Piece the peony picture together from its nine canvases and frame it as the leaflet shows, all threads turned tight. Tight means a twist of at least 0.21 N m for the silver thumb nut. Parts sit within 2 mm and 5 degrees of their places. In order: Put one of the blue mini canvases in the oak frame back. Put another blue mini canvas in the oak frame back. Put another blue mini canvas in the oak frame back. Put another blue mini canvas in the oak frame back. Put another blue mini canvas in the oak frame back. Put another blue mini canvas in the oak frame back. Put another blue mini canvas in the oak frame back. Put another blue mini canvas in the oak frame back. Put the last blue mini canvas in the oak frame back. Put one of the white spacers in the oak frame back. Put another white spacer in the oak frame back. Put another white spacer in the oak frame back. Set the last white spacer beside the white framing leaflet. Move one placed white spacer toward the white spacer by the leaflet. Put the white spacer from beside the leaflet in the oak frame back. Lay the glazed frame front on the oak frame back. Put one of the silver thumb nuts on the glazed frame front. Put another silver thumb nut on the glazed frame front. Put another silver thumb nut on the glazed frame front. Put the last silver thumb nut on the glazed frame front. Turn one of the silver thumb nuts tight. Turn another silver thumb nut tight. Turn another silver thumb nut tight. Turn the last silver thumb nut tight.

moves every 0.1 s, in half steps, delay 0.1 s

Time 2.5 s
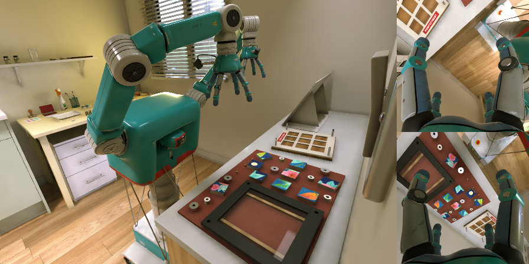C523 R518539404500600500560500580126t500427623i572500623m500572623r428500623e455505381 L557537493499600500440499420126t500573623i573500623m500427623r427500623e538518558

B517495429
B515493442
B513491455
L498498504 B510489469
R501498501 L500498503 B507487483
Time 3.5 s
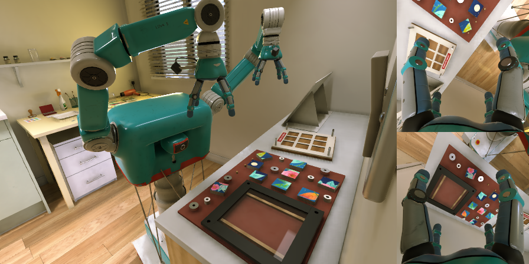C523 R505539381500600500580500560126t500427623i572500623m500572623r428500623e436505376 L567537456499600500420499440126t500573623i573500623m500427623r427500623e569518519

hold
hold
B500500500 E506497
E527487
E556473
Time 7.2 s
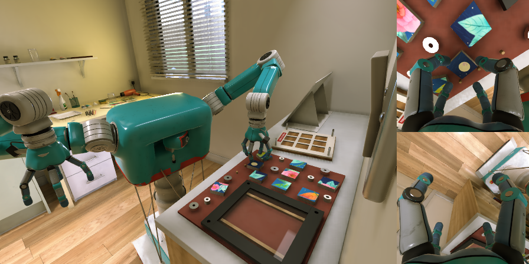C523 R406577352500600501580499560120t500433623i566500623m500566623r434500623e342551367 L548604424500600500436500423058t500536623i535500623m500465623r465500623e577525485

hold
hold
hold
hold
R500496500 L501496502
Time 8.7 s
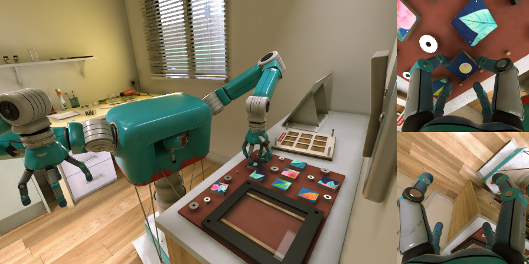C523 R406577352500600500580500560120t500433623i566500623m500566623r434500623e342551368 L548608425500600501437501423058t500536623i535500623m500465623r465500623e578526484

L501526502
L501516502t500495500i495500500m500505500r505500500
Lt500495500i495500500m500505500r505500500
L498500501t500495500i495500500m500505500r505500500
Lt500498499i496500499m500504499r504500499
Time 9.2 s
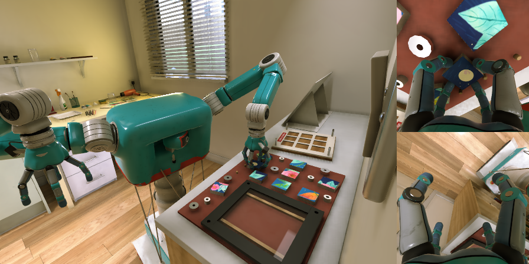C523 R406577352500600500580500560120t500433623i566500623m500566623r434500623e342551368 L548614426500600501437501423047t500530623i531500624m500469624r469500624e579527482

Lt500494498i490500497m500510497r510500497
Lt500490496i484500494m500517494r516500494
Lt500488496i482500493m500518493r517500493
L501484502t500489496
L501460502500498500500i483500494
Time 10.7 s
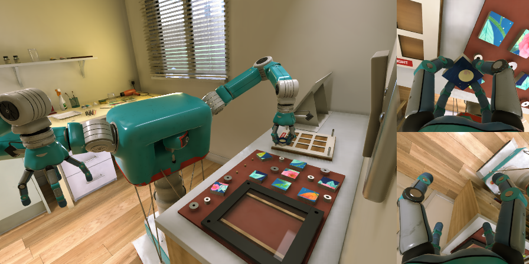C523 R406577352500600500580500560120t500433623i566500623m500566623r434500623e342551368 L580598442500600500540500408045t500529623i529500623m500471623r471500623e580532513

L584496545501416497500
L584496545502416499500
L584498545500416500500
L584498547499414498500
L584498547499414498500
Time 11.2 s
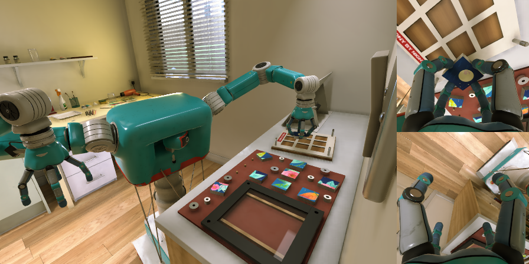C523 R406577352500600500580500560120t500433623i566500623m500566623r434500623e342551368 L603598454500600501594501467045t500529623i529500623m500471623r471500623e580538522

L584498545499414498500
L584498545499414498500
L584500545500416500500
L581510543500418500500
L579522542499420498500
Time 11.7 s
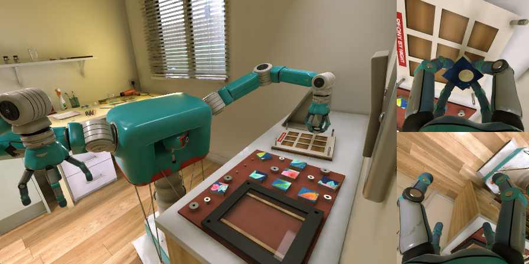C523 R406577352500600500580500560120t500433623i566500623m500566623r434500623e342551368 L629599468499600500584501554045t500529623i529500623m500471623r471500623e581541522

L560534532499438498500
L534540518499464498500e511520490
L516530509500484500500
L506512506
L500500500
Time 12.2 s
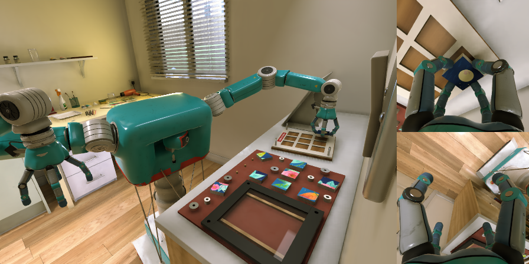C523 R406577352500600500580500560120t500433623i566500623m500566623r434500623e342551368 L641607474499600500556500583045t500529623i529500623m500471623r471500623e584544517

hold
hold
hold
L496504506
L493512509
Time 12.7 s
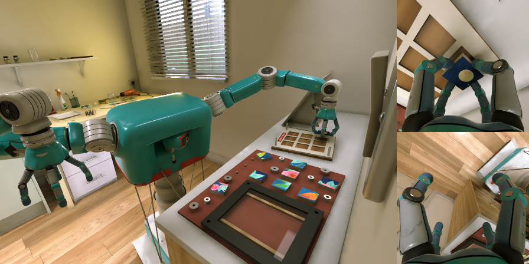C523 R406577352500600500580500560120t500433623i566500623m500566623r434500623e342551368 L641608474499600500557500582045t500529623i529500623m500471623r471500623e584544517

L494516508
L498516505
L499512503
L500508500
hold
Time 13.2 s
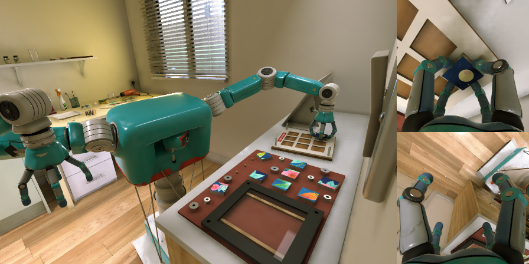C523 R406577352500600500580500560120t500433623i566500623m500566623r434500623e342551368 L640612475499600500557500582045t500529623i529500623m500471623r471500623e584545518

hold
L499500503t500492497i487500496m500512496r512500496
Lt500497499i496500499m500504499r504500499
Lt500501500i501500500m500499500r499500500
Lt500502500i502500500m500498500r498500500
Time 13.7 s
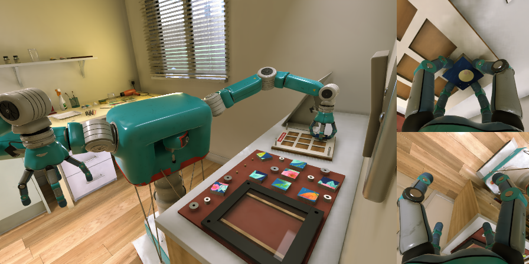C523 R406577352500600500580500560120t500433623i566500623m500566623r434500623e342551368 L640612475499600500557500582046t500530623i530500623m500470623r470500623e584545518

L499498503t500503500i503500500m500497500r497500500
L499492503m500498500r498500500
L498472501t500501500
L496452495t500502500i503500500m500497500r498500500
L486442471500502500500t500502500i503500500r497500500
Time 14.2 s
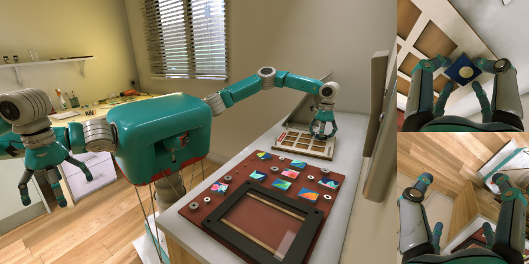C523 R406577352500600500580500560120t500433623i566500623m500566623r434500623e342551368 L640609475499600500557500582052t500533623i533500623m500468623r468500623e584545519

L474440444500504500500t500502500
L463458420500508500500
L456478405500508500500t500501500m500499500
L452492400500508500500e506480445
L452496400499510498500
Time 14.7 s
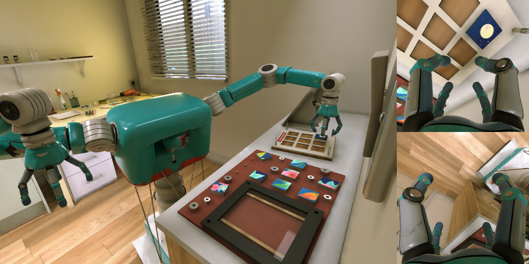C523 R406577352500600500580500560120t500433623i566500623m500566623r434500623e342551368 L631598456499600500561500579057t500535623i535500623m500465623r465500623e584541512

L452498400499510498500
L454500400498508501500
L454498400498508501500
L452496400500510500500
L452496400500510500500e489492415
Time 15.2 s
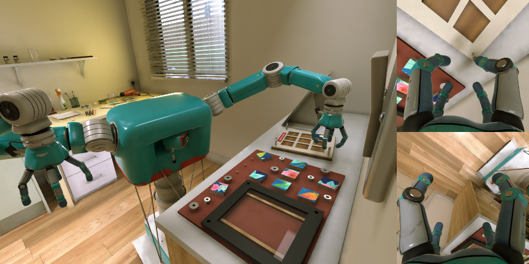C523 R406577352500600500580500560120t500433623i566500623m500566623r434500623e342551368 L618598428500600500568500574057t500535623i535500623m500465623r465500623e585538494

L452498400500508500500
L452498400498508501500
L453500402498508501500
L455508408499508498500
L461516418499508498500
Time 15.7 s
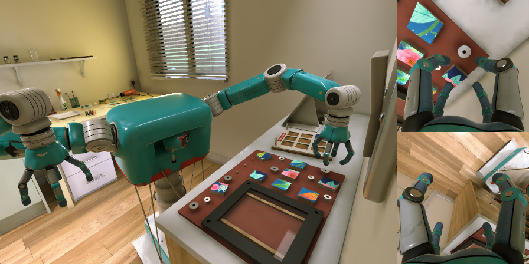C523 R406577352500600500580500560120t500433623i566500623m500566623r434500623e342551368 L606599403499600500573500568057t500535623i535500623m500465623r465500623e581538470

L474522444498506501500
L486524471
L492514490
L497502499
hold
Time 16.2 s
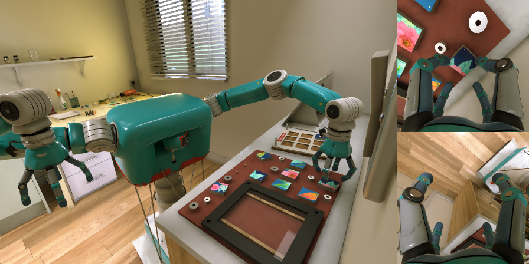C523 R406577352500600500580500560120t500433623i566500623m500566623r434500623e342551368 L600604390500600500576500565057t500535623i535500623m500465623r465500623e577542457

hold
L501508504
L502520506
L502530506
L501532504t500496500i496500500m500504500r504500500
L501528502i495500500m500505500r505500500
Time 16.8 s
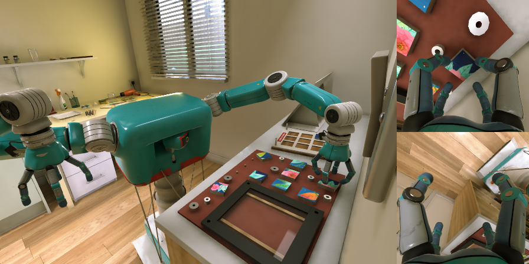C523 R406577352500600500580500560120t500433623i566500623m500566623r434500623e342551368 L600609390500600500576500565057t500535623i535500623m500465623r465500623e578544458

L499520503t500496500
Lt500496500i495500500m500505500r505500500
Lt500496500i495500500m500505500r505500500
Lt500498500i499500500m500499500r499500500
Lt500496499i494500498m500506498r506500498
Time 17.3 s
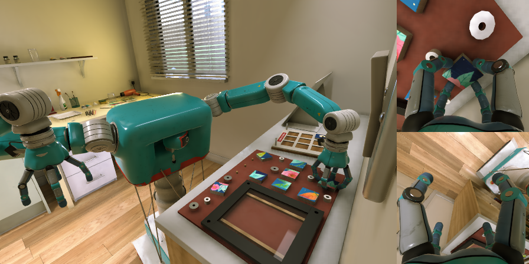C523 R406577352500600500580500560120t500433623i566500623m500566623r434500623e342551368 L600614390500600500576500565047t500530623i530500624m500469623r469500623e578546458

Lt500492498i487500496m500513496r513500496
L498498501t500489496i483500494m500518494r518500494
L498496501t500489496
L500482500
L500466500
L498450501
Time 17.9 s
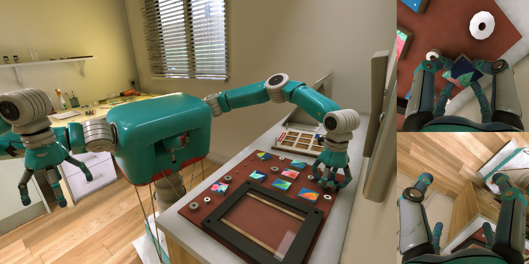C523 R406577352500600500580500560120t500433623i566500623m500566623r434500623e342551368 L600613390500600500576500565045t500529623i529500623m500471623r471500623e578546458

L499440503
L501442502
L501452502
L498472501
hold
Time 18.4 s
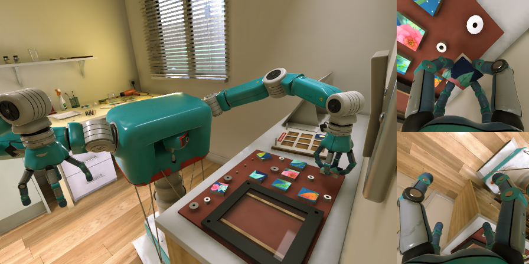C523 R406577352500600500580500560120t500433623i566500623m500566623r434500623e342551368 L601600390500600500576500565045t500529623i529500623m500471623r471500623e576541458

hold
hold
R499492503e498488505 L499492503
R499478503e495462515 L499476503499500498500e499486503
R499464503e493442522 L499458503e499480503
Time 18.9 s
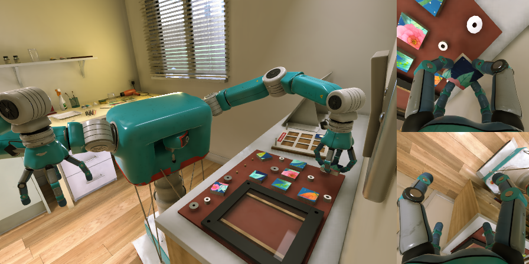C523 R406576352500600500580500560120t500433623i566500623m500566623r434500623e342550368 L600598390500600500576500565045t500529623i529500623m500471623r471500623e576540458

R499452503e496438518 L499448503e501480502
R499454503e496444514 L498454501e500480500
R501460502e496448512 L498462501e497478497
R500466500e498450511 L500468500e497480497
R500472500e496452512 L500474500e499486496
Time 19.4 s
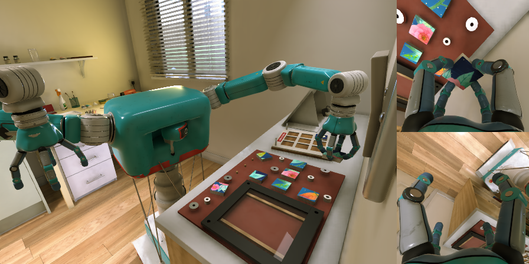C523 R406564352500600499580501560120t500433623i566500623m500566623r434500623e341535372 L600585390501600500576500565045t500529623i529500623m500471623r471500623e576534459

R500484500502500499500e496458514 Le501494497
Re497478510
hold
hold
hold
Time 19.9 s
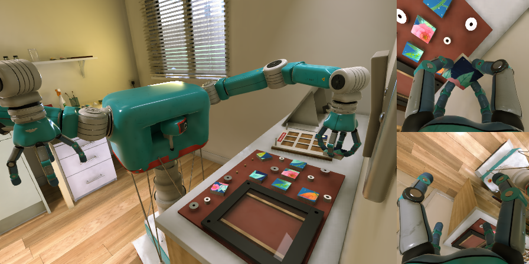C523 R406562352500600500580500560120t500433623i566500623m500566623r434500623e340526375 L600584390501600500576500565045t500529623i529500623m500471623r471500623e576532458

hold
B497500492
B491500476
L494494502500500500500 B486500459
B484499454
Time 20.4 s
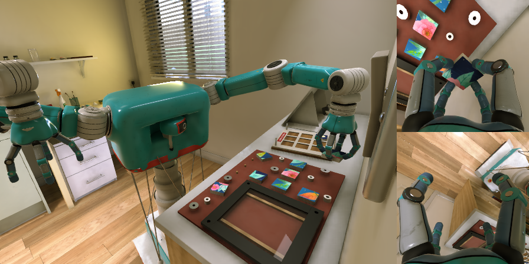C523 R400562356500600500582500557120t500433623i566500623m500566623r434500623e337526379 L596584386500600500579500562045t500529623i529500623m500471623r471500623e575532457

R498498501 L499498498 B486497458
B492496470
hold
R504498498 L504498503
hold
